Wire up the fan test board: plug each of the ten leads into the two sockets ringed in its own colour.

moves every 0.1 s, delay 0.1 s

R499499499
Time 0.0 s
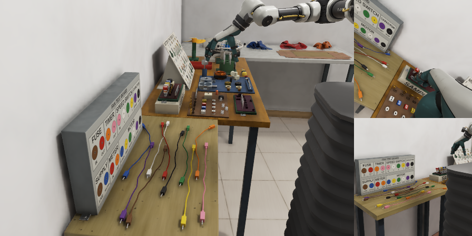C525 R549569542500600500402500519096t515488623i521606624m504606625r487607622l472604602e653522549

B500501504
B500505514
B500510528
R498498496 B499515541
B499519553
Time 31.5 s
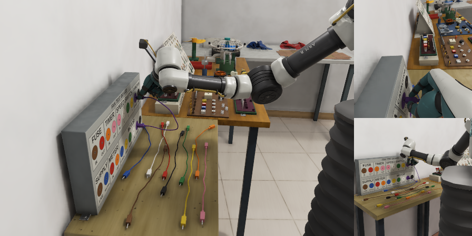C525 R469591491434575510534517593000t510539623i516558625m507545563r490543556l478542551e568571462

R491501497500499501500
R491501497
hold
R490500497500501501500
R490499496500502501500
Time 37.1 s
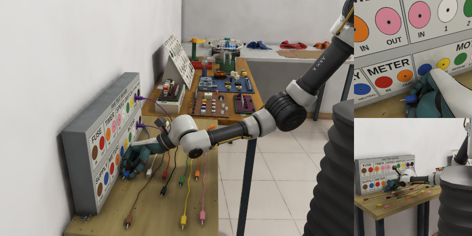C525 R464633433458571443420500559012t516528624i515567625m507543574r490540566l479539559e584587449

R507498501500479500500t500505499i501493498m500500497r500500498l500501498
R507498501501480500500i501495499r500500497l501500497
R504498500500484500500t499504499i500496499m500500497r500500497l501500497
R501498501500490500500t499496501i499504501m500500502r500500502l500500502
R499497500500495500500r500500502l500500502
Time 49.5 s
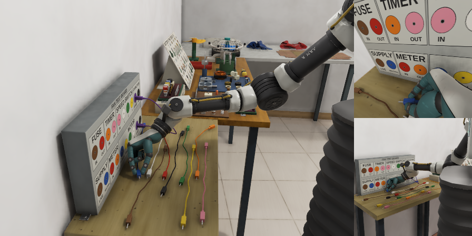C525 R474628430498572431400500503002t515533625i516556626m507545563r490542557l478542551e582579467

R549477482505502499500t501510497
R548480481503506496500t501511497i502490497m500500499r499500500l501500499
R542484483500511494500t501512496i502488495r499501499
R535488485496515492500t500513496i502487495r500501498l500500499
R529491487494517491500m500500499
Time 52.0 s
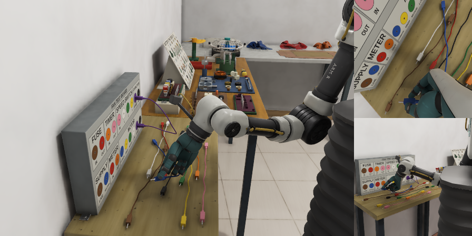C525 R488618408444549433483572567002t515533625i516557626m507544566r490542559l479540553e597593437

R484500498492519493500
R482500498492519493500
R481500499492519493500
R479501499492519494500
R477500499493519494500
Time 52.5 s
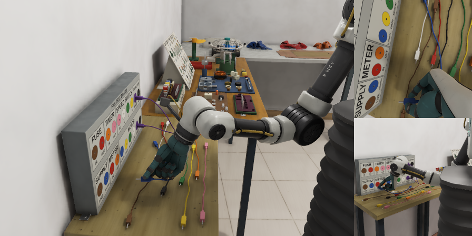C525 R479618408430547446510581558002t515533625i516557626m507544566r490542559l479540553e587590430

R474501500493518494500
R470500501494515494500
R471501502496511496500
R475500502l500500501
R485500502t501509498i502491498
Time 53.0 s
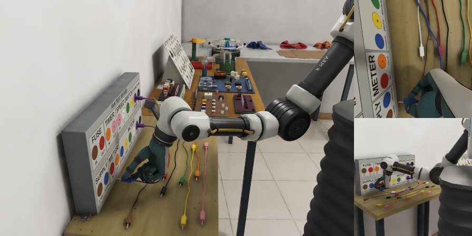C525 R466620409423549459530584545002t515533625i516557626m507544566r490542559l479540553e573582425

Rt500507498i501492498m500500499r500500499l500501500
Rm500501500
Rr499500500l501500500
R501498500m500500501r500500501
hold
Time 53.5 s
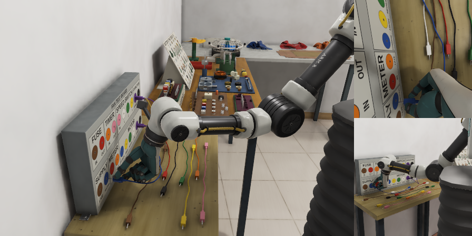C525 R463620410423549460530584545002t515533625i516556626m507545566r490542559l479541554e572580425

R499499501499497499500
R498499503499495498500
R496499503
R496499502500498499500
R495498500
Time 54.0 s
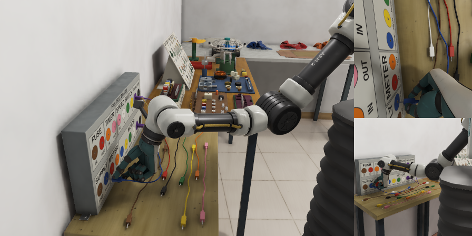C525 R461621411426550456530584545002t515533625i516556626m507544567r490542559l479541554e570579426

R496498500
R497497500
hold
Rt501509498i501491497
Rt502510498i502490497m500500499r500500499l500500499
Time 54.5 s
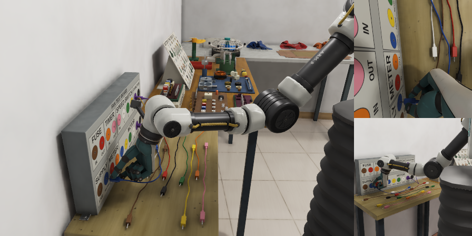C525 R460621411426550456530584545002t514534624i516556626m507544567r490542559l479541554e568578426

Rt502511497i502489496m500500498r499501498
Rt502518494i503482493
Rt504527489i505473487
R498497499500501499500t504530487i506469484l500501499
R495496499499502496500t505530487m500501499r500501499
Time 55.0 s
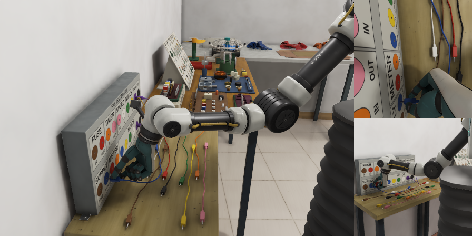C525 R460621411426551456531584545000t514535624i516556626m507544565r490542557l478541553e568577426

R493495498499503494500m500501498l500501499
R491495498499504494500r500500499l500500499
R490496498499504494500
R489495498499504494500
R488494498499504494500
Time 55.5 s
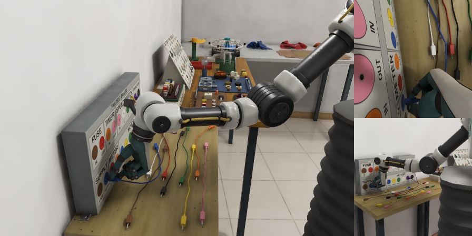C525 R458620411429558459542581542000t511537624i516557626m507545563r490543556l478542551e561570423

R487494498499504495500t510527488
R488495498500503497500
R491495498500502499500t508527488
hold
hold
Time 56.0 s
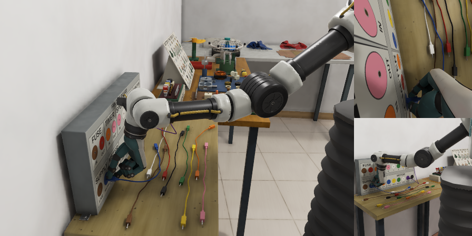C525 R456620411432562462549578540000t509539622i516558627m507545563r490543556l478542551e556564421

hold
R500498498
R507500498
R507500498
hold
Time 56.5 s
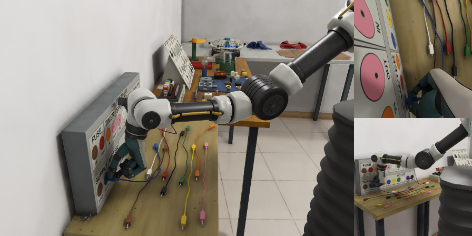C525 R457620411431561462548579539000t510538623i517557626m507545563r490543556l478542551e558567422

Rt507525490i505472486r500501499
R504499498t507527488i505469484
hold
hold
R503499498t504515495i502484494
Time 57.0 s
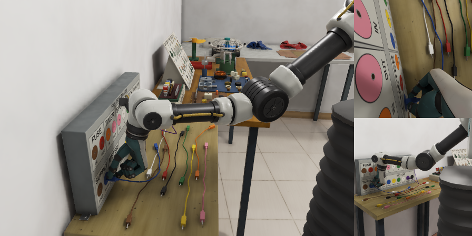C525 R457620411431561462547579539000t510537623i517556626m507545563r490543556l478542551e559568422

Rt499500500i499500500
Rt500498500i499502500
R504497498t500496500i499504500
R508490498t502491500i499510499m500500502r500499502l500500501
R512482498t503492500i499510498m500498506r500497504l500500503
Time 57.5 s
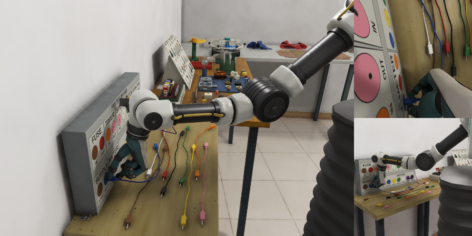C525 R458619410431561462548579539008t510531624i516563626m507545563r490543556l478542551e559569422

R514476499t503496500m500499504r500499505l501499504
R515475499500499500500t503500500m500498505r500499503l501498506
R521478501502497500500i500499500m500498504r500498504
R525483503505493499500i500497501m499500503r500498504l501499503
R524488507508488498500m499500502
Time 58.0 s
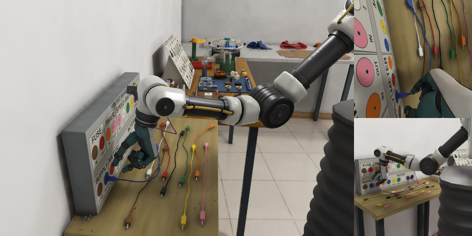C525 R466610411432562461546577543013t514528624i515568625m507542571r490539563l478539558e565575425

R517492510511484498500m500500502r500500502l501500501
R510495513512483497500m500500502l500500501
R507497513513482497500r500501501
R505497513513482497500m500501501r500501501
R505499512513482497500m500501501
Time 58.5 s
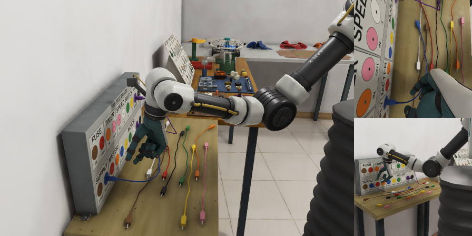C525 R472608416447573457534565568012t514528624i515567626m506542573r490540566l478539560e566576426

R504499512513482496500m500501501
R504498513513482496500
R504498513512482497500
R504499513512482497500
R504500513513482497500
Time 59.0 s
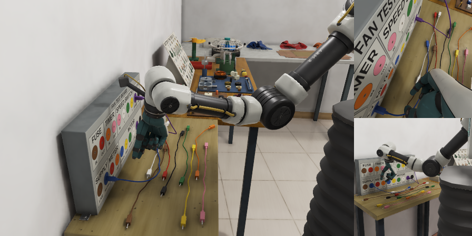C525 R474609422465584459515548587012t514528624i515566626m506543574r490540566l478539560e566576427

R503499513513482497500
R503500513513482497500
R503499513512482496500
R504500513513482496500
R503499512513482497500
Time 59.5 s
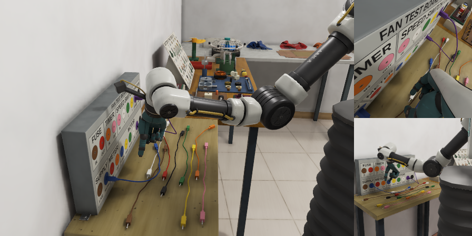C525 R475610429481593470490529595012t514528624i515566626m506543574r490540566l478539560e566576428

R503500512513482497500
R503499512512482496500
R504499512512482496500
R504499512512482496500
R504500511512482497500
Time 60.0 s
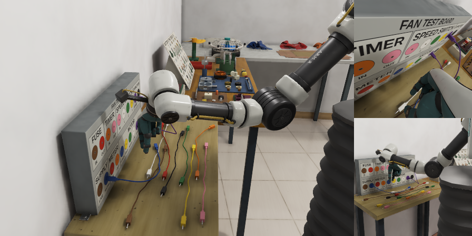C525 R477611436494599485463512592012t514528624i515566626m506543574r490540566l478539560e568578430

R503499512513482497500
R504500512513482496500
R503500511513482496500
R503500511513482496500
R503500511513482496500
